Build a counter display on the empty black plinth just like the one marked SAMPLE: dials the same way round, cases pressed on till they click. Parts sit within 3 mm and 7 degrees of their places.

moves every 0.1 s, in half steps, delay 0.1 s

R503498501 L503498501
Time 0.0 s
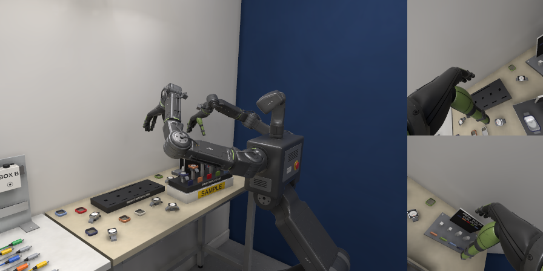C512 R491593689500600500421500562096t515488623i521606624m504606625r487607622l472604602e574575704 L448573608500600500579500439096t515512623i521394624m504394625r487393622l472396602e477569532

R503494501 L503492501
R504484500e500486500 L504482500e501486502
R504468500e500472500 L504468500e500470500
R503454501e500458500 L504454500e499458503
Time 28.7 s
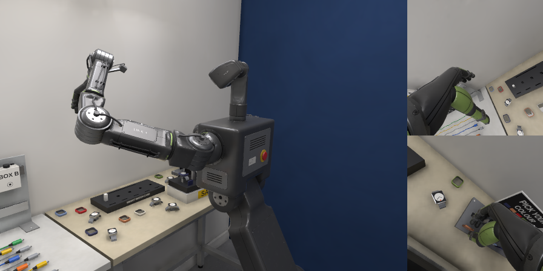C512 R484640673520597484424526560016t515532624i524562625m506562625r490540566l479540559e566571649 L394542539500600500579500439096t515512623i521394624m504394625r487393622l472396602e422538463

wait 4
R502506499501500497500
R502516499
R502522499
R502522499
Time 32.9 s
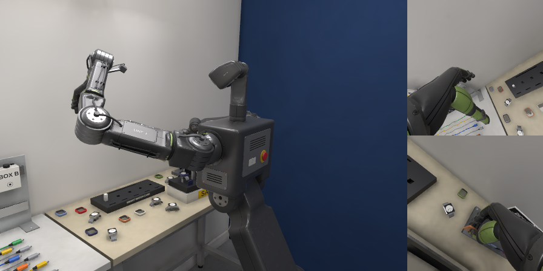C512 R474627660517597486424522561001t515539624i523554625m507555625r489542556l478542551e560566650 L394542539500600500579500439096t515512623i521394624m504394625r487393622l472396602e422538463

R435482410505500504500
R435488410505502506500
R435492410504502507500
R434494408504500507500
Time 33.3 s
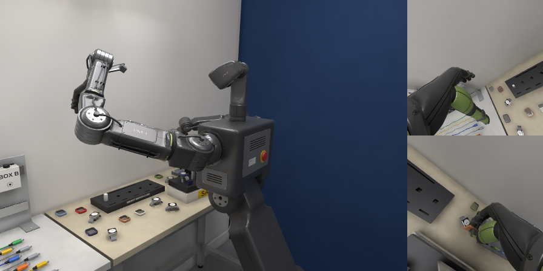C512 R460624641513599489424517563001t515539624i523554625m507555625r489542556l478542551e545566648 L394542539500600500579500439096t515512623i521394624m504394625r487393622l472396602e422538463

R436496407504500507500
R436498407504502507500
R434500408505502509500
R435500410506502508500
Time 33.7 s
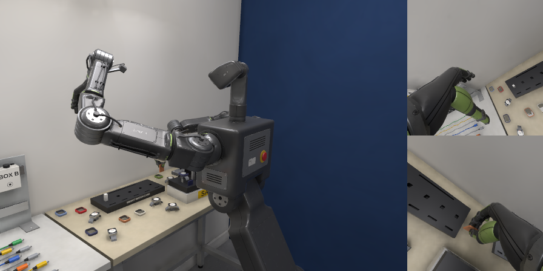C512 R445623621508599492424511564001t515539624i523554625m507555625r489542556l478542551e527567642 L394542539500600500579500439096t515512623i521394624m504394625r487393622l472396602e422538463

R437498409505502506500
R437498409504500507500
R435502410504500507500
R436506412504500507500
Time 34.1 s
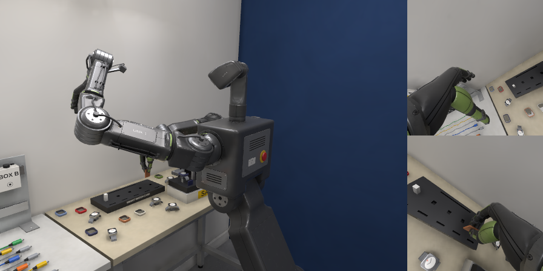C512 R430624602503600496424505564001t515539624i523554625m507555625r489542556l478542551e509568630 L393542539500600500579500439096t515512623i521394624m504394625r487393622l472396602e422538463

R440512414504502507500
R447520424504502507500
R456526437503500505500
R469532453502500504500
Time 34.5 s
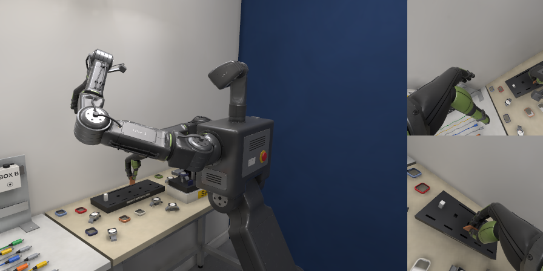C512 R417628584499600499424500565001t515539624i523554625m507555625r489542556l478542551e496571615 L393542539500600500579500439096t515512623i521394624m504394625r487393622l472396602e422538463

R480534470502500504500
R489534483e490538472
R496530493e501544484
R501524497499500503500e501534488
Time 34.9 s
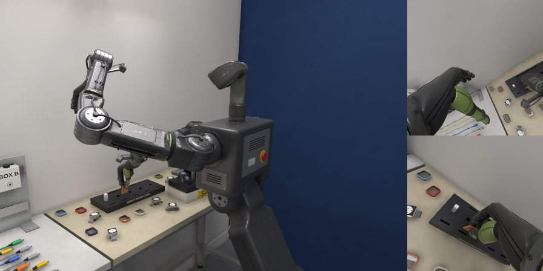C512 R412636578498600500424499565001t515539624i523554625m507555625r489542556l478542551e494578609 L393542539500600500579500439096t515512623i521394624m504394625r487393622l472396602e422538463

R502518499
R504508498501500502500
R504502500
hold
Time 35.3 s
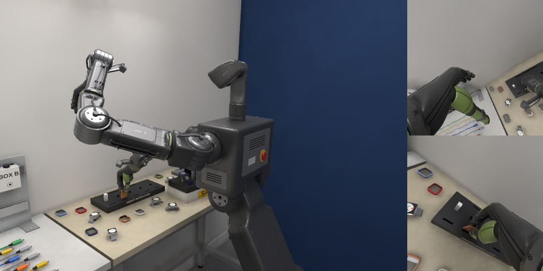C512 R412639578497600500424498565001t515539624i523554625m507555625r489542556l478542551e494580608 L393542539500600500579500439096t515512623i521394624m504394625r487393622l472396602e422538463

Rt502509497i500495499m499495498r500501500
hold
hold
R504496503
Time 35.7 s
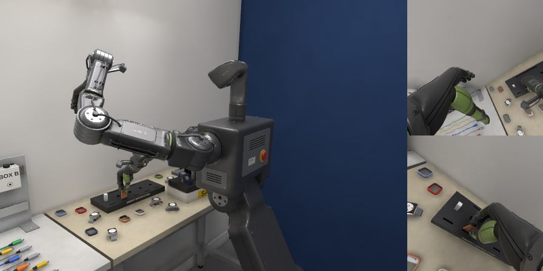C512 R412639578497600500424498565001t516539624i524554626m506555625r490543556l478542551e494580608 L393542539500600500579500439096t515512623i521394624m504394625r487393622l472396602e422538463

hold
hold
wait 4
R503504501498504496500
R503508501497506495500
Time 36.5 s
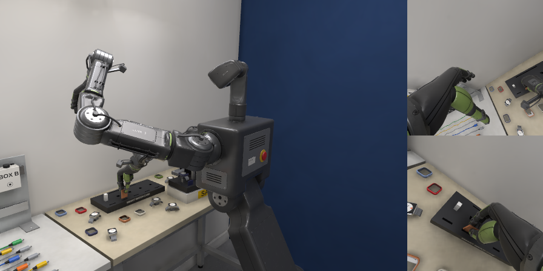C512 R412639578497600500424498565001t516539624i525554626m506555625r490543556l478542551e494580608 L393542539500600500579500439096t515512623i521394624m504394625r487393622l472396602e422538463

R503508501498506496500
R503504501
R504504500500500500500
R504504500
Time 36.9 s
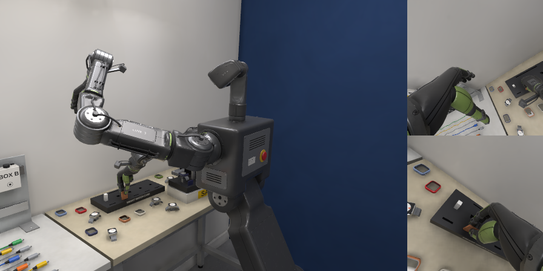C512 R412641578500600499427501568001t516539624i525554626m506555625r490543556l478542551e493581607 L393542539500600500579500439096t515512623i521394624m504394625r487393622l472396602e422538463

R503504501
R503504501
hold
R503500501
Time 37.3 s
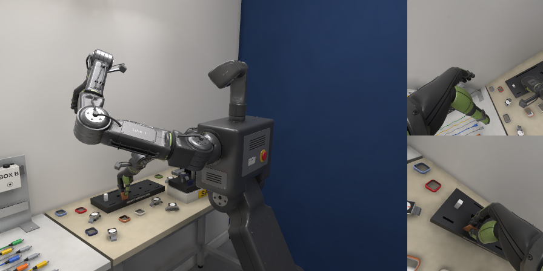C512 R412642579500600499426501568001t516539624i525554626m506555625r490543556l478542551e494582607 L393542539500600500579500439096t515512623i521394624m504394625r487393622l472396602e422538463

hold
hold
hold
R504506500
R504514500
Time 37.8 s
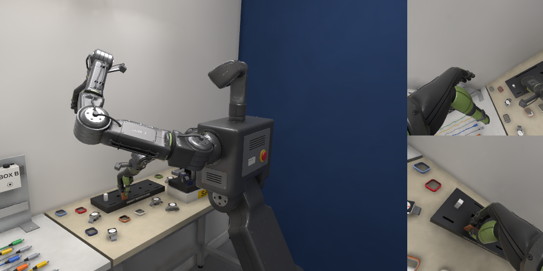C512 R412643579500600499426500568001t516539624i525554626m506555625r490543556l478542551e494582607 L393542539500600500579500439096t515512623i521394624m504394625r487393622l472396602e422538463

R503514501
R502508499
hold
R504500500
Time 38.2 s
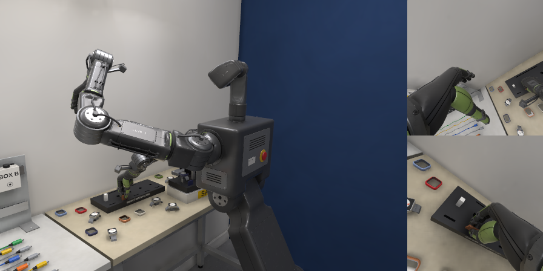C512 R412645578500600499426500568001t516539624i525554626m506555625r490543556l478542551e494583606 L393542539500600500579500439096t515512623i521394624m504394625r487393622l472396602e422538463

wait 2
Rt501504499i499497499m500498499
Rt500499500i500499500m500499500
Rt500498500i500502500m500502500
R503500501t500496500i500504500m500504500
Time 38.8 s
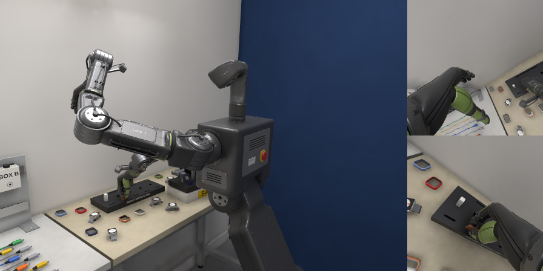C512 R412645578500600499426500568003t516537624i525555626m506555625r490543556l478542551e494583606 L393542539500600500579500439096t515512623i521394624m504394625r487393622l472396602e422538463

Rt500494500i501510500m500507500r500499502l500499501
Rt500495500i499507499m500505500r500500504l501497503
Ri499504499r500499504l500499504
Ri499500500r500498506l501499503
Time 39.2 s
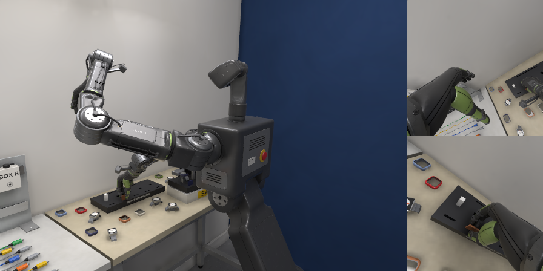C512 R412646579500600499426501568015t515532624i524563625m506562625r490542559l478540553e494583606 L393542539500600500579500439096t515512623i521394624m504394625r487393622l472396602e422538463

Rr500498505l501499506
Ri500499500r500499504
hold
Rr500500502
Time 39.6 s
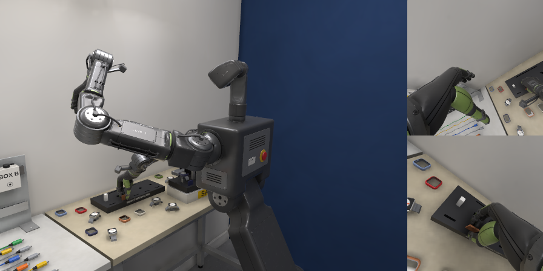C512 R412646578500600499426500568016t516531624i524562625m506562625r490540565l479539559e494583606 L393542539500600500579500439096t515512623i521394624m504394625r487393622l472396602e422538463

hold
R503492501
R503480501
R505466502
R505454502
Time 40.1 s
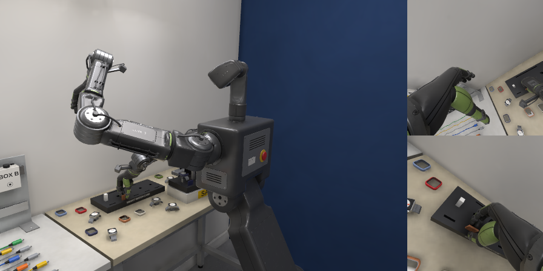C512 R412643579500600499426500568016t516531624i524562625m506562625r490540566l479539559e494581607 L393542539500600500579500439096t515512623i521394624m504394625r487393622l472396602e422538463

R509448509
R515446517
R527450531
R538452548500498500500
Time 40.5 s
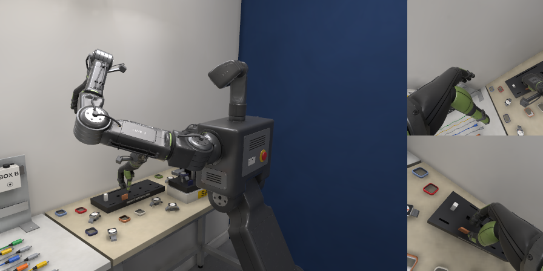C512 R414633581499600499426500568016t516531624i524562625m506562625r490540566l479539559e496576613 L393542539500600500579500439096t515512623i521394624m504394625r487393622l472396602e422538463

R551460564e546484566
R562468576e557490572
R567476582501498497500e566490571
R568482588
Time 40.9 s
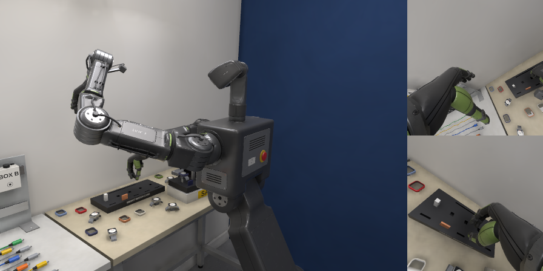C512 R425625595499600499426500567016t516531624i524562625m506562625r490540566l479539559e508572628 L393542539500600500579500439096t515512623i521394624m504394625r487393622l472396602e422538463

R571490589
R571494589500498500500
R571496589
R572498591501498497500
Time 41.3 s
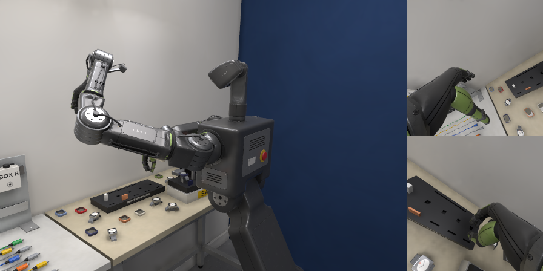C512 R440623614500600500425500566016t516531624i524562625m506562625r490540566l479539559e527571642 L393542539500600500579500439096t515512623i521394624m504394625r487393622l472396602e422538463

R572500591501498497500
R571500589
R571498589500498500500
R572498591500498500500
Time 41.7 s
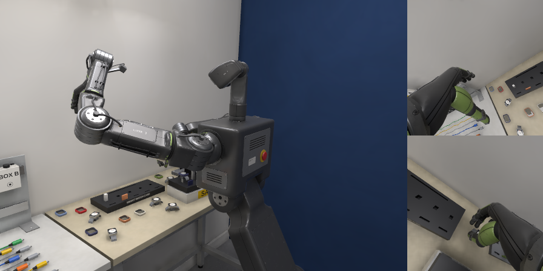C512 R455624634501600500424501565016t516531624i524562625m506562625r490540566l479539559e547569649 L394542539500600500579500439096t515512623i521394624m504394625r487393622l472396602e422538463

R572498591500498500500
R571498589500498500500
R571500589502498499500
R571502589502498499500
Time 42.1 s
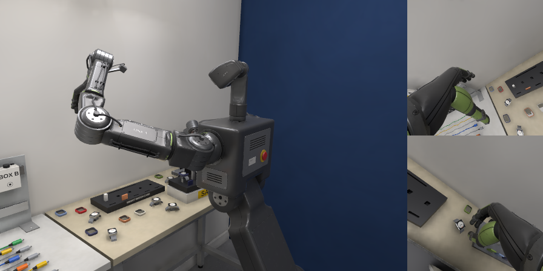C512 R470624653501600500423501564016t516531624i524562625m506562625r490540566l479539559e567568650 L394542539500600500579500439096t515512623i521394624m504394625r487393622l472396602e422538463

R568506588
R567514585500498500500
R561522579
R553532567
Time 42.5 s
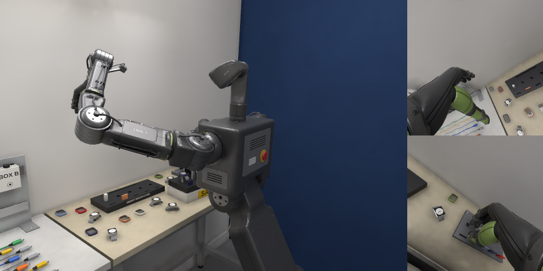C512 R485626672502600500422501562016t516531624i524562625m506562625r490540566l479539559e580568648 L394542539500600500579500439096t515512623i521394624m504394625r487393622l472396602e422538463

R539536549
R525534530
R515530515
R508530507
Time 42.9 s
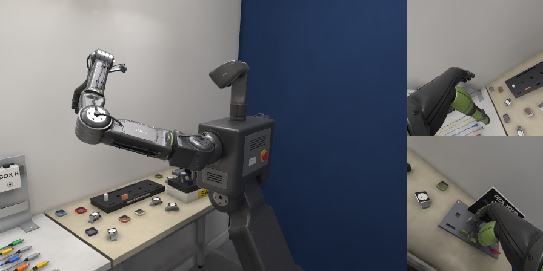C512 R492634682502600500422501562016t516531624i524562625m506562625r490540566l479539559e583569647 L394542540500600500579500439096t515512623i521394624m504394625r487393622l472396602e422538463

R505526502
R502520499
R501512497
hold
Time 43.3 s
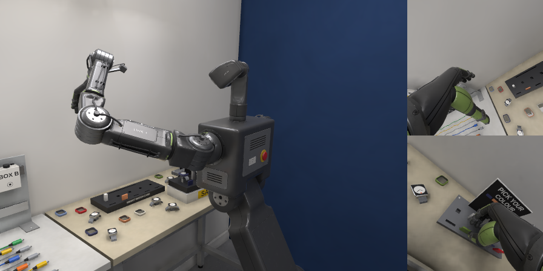C512 R493640683502600500422501562016t516531624i524562625m506562625r490540566l479539559e582571647 L394542540500600500579500439096t515512623i521394624m504394625r487393622l472396602e422538463

R501498497502498499500
hold
hold
hold
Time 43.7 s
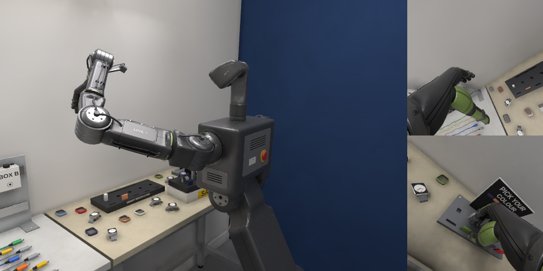C512 R493640683502600501421501562016t516531624i524562625m506562625r490540566l479539559e582571647 L394542539500600500579500439096t515512623i521394624m504394625r487393622l472396602e422538463

hold
hold
hold
R501498497
R500498496
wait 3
R498506496499500503500
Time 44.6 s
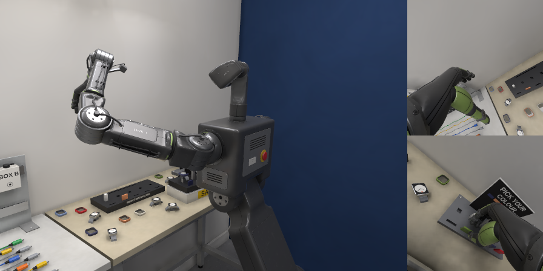C512 R492640682502600501421501562016t516531624i524562625m506562625r490540566l479539559e582571647 L394542539500600500579500439096t515512623i521394624m504394625r487393622l472396602e422538463

R497514495
R500520496498500501500
R501520497
R502516499
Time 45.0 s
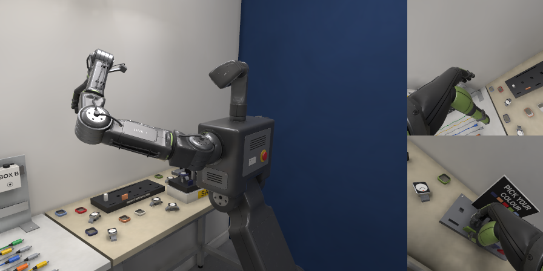C512 R492644682501600500421501562016t516531624i524562625m506562625r490540566l479539559e581572647 L394542539500600500579500439096t515512623i521394624m504394625r487393622l472396602e422538463

R502512499
R502508499
R501508497
hold
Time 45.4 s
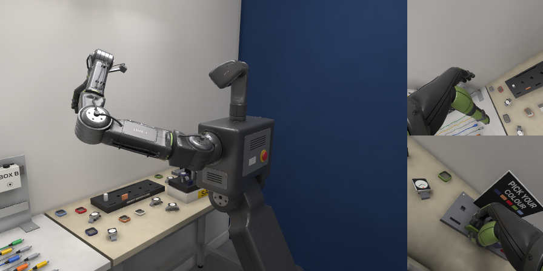C512 R492647682501600500421501562016t516531624i524562625m506562625r490540566l479539559e580573647 L394542539500600500579500439096t515512623i521394624m504394625r487393622l472396602e422538463

hold
hold
Rt499504500i500495500m500496500
hold
Rt500504500i500495500m500495500
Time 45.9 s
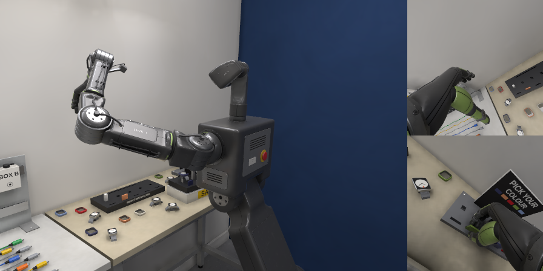C512 R492647682501600500421501562010t515534624i524558625m506559625r490540566l479539559e580573647 L394542539500600500579500439096t515512623i521394624m504394625r487393622l472396602e422538463

Rt500504500i500495500m500495500
Rt500504500i500495500m500495500
Rt500504500i500494500m500495500
Rt500501500i499498500m500499500
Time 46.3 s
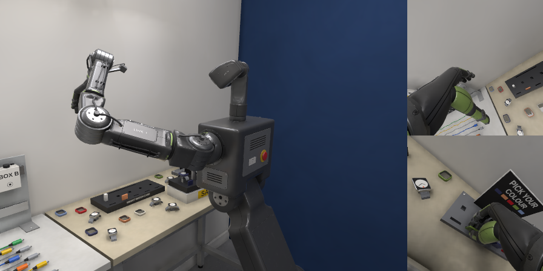C512 R492647682501600500421501562003t515537625i524554626m506554626r490540566l479539559e580573647 L394542539500600500579500439096t515512623i521394624m504394625r487393622l472396602e422538463

Rt501505498i499497498m500499498r500500499l500501499
Rt501510496i498496497m499497497r500500497l500500497
Rt501511496l501500497
Ri499495498m500496499r500500497l501501497
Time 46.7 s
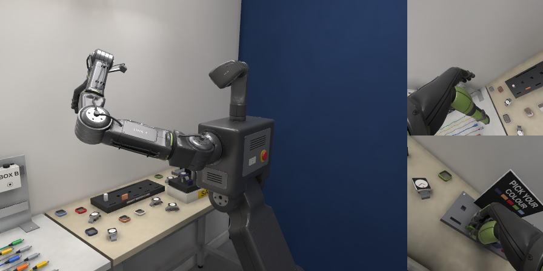C512 R492647682501600500421501562001t515538624i524554625m506554624r490540564l479539557e580573647 L394542539500600500579500439096t515512623i521394624m504394625r487393622l472396602e422538463

Ri499494498r500500497l501501497
Rt501508497
Rr500500497l500500498
hold
R502492499m499496498r500501497l500500498
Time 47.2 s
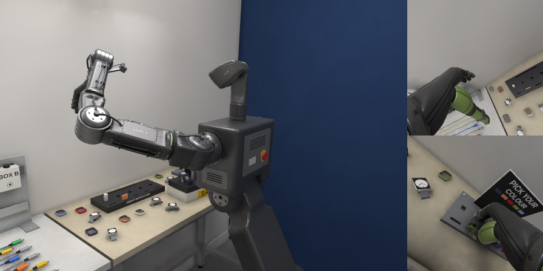C512 R492647682501600500421501562001t515538624i524554625m507554625r490540560l479540554e580573647 L394542540500600500579500439096t515512623i521394624m504394625r487393622l472396602e422538463

R501482497
R501466497
R500452496r500501498l500501499
R495446491e507478501
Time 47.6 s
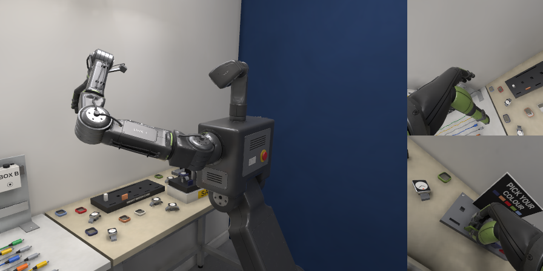C512 R492642682501600500421501562001t515538624i524554625m506554625r490541558l479540552e582571647 L394542540500600500579500439096t515512623i521394624m504394625r487393622l472396602e422538463

R489446483
R481450472
R473454460r500501499l500501499
R463460447
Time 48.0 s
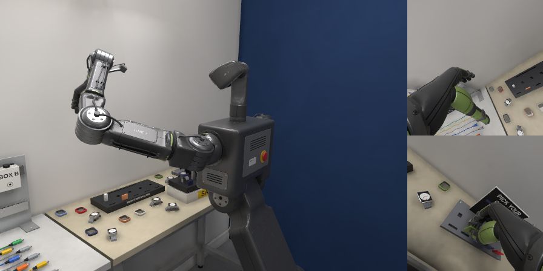C512 R489632678501600500421501562001t515538624i524553625m506554625r490542556l478541551e581568647 L394542539500600500579500439096t515512623i521394624m504394625r487393622l472396602e422538463

R454466434
R447472424502500499500
R441478418
R438484415
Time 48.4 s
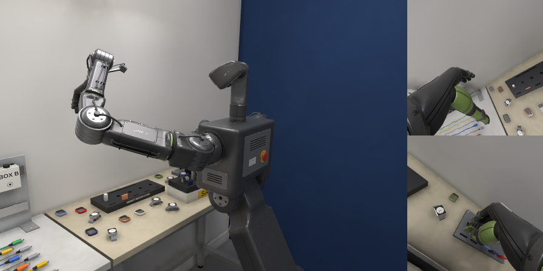C512 R478626664501600501421500562001t515538624i524553625m506554625r490543556l478542550e572568649 L394542539500600500579500439096t515512623i521394624m504394625r487393622l472396602e422538463

R437488413500502500500
R438492411
R437496409e413500498
R437498409e408502492
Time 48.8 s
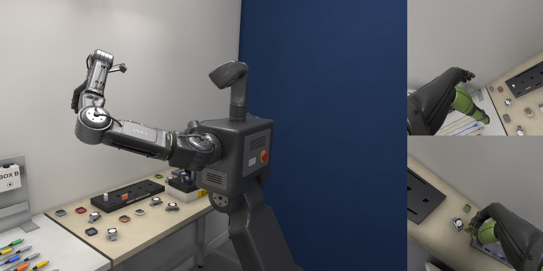C512 R463624643501600501422500563001t515538624i524553625m506554625r490543556l478542550e555569650 L394542539500600500579500439096t515512623i521394624m504394625r487393622l472396602e422538463

R435496410503500501500
R438500411
R438504411
R439508412
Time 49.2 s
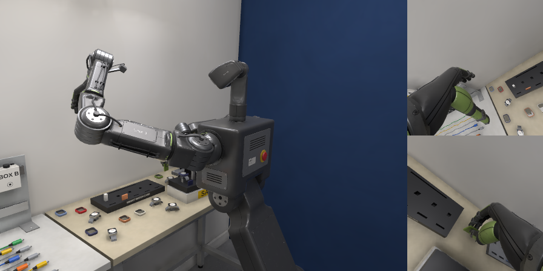C512 R450624626501600502422499563001t515538624i524553625m506554625r490543556l478542550e535571645 L393542539500600500579500439096t515512623i521394624m504394625r487393622l472396602e422538463

R441512416500502500500
R448518426
R456526437
R469530453
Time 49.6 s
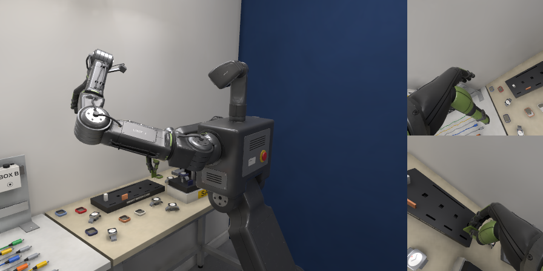C512 R438628609501600502423500563001t515538624i524553625m506554625r490543556l478542550e518574636 L393542539500600500579500439096t515512623i521394624m504394625r487393622l472396602e422538463

R480530470
R491530482
R495528491
R500526496
